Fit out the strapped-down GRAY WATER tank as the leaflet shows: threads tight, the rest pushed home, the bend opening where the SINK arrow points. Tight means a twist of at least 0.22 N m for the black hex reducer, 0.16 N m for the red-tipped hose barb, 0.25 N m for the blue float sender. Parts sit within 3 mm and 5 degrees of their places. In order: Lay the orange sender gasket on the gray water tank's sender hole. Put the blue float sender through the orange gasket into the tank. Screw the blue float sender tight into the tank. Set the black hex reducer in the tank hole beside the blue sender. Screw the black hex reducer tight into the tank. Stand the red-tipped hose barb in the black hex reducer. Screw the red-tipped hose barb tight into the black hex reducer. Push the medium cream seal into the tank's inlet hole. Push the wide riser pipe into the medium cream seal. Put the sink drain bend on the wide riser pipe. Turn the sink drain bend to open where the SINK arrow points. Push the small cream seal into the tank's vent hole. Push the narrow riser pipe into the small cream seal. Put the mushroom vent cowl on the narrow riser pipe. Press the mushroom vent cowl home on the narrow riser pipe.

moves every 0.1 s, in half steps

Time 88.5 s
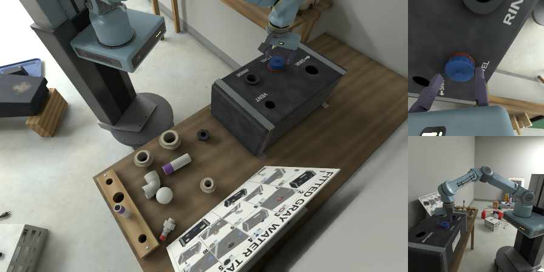C560 R558632412500600499407500538065e480561407

R447476462491490497491
R428492447487486496500e432454461
R417502441483484497500e426458458
R412508436481482497500e425458462
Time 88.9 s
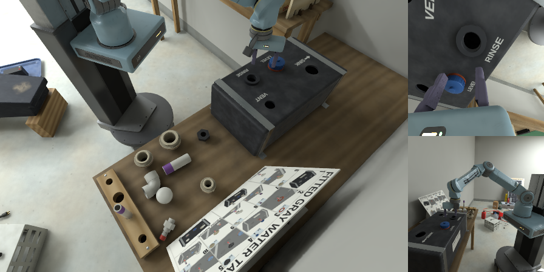C560 R542631400503599489404506528056e466551400

R412506434479480497500e426458470
R413502434477480498500e427460476
R413500434478480500500e428464482
R415500433478480500500e429466486
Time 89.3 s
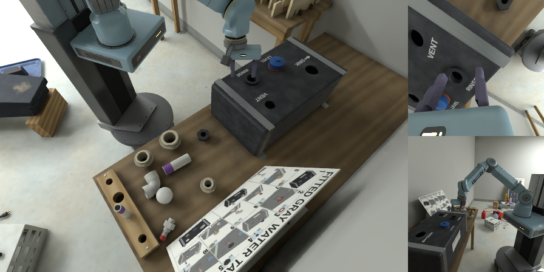C560 R523631386508596473401511511056e450543394

R413502432476480500500e431468490
R413504434476480502500e434472491
R416508435476480504500e439480490
R417520433476480504500e445490487
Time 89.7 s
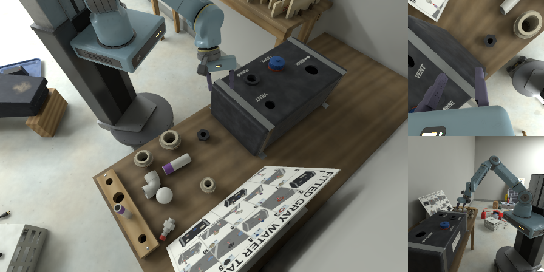C560 R505633371512590458401510494056e435537392

R422534436476482504500e454504480
R434556444476482504500e470524467
R449574454478484504500e486546456
R468590465478486504500e503568449
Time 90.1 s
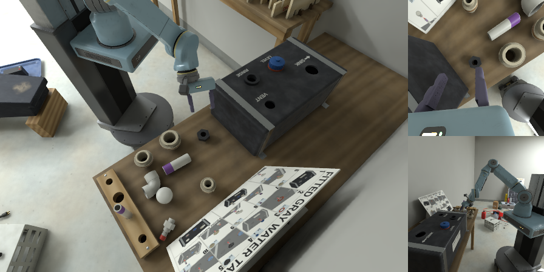C560 R491646359515582445402505480056e428542385

R484594478480488503500e518582450
R498588488485490505500e525580457
R503568493490492504500e523566470
R504546497494496501500e517546481
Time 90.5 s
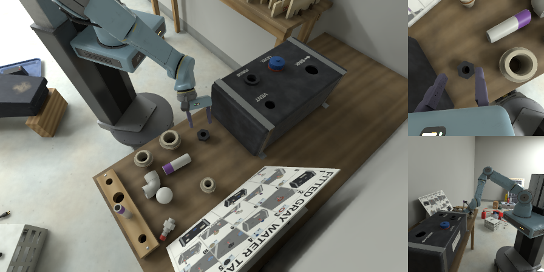C560 R490663357517577439404500473056e433558376

R504526499e508526490
R502512500
hold
R500502500
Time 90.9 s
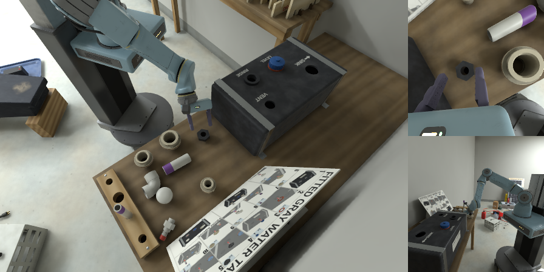C560 R491666357518577438404500473056e434562375

hold
hold
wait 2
R506522499
R510546498
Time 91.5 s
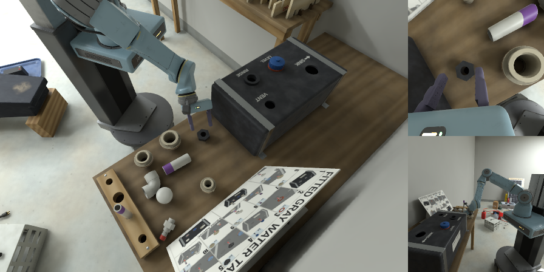C560 R491668357518577438404500473056e435564374

R509554494
R507546491
R509534492e506536489
R511520496e505526493
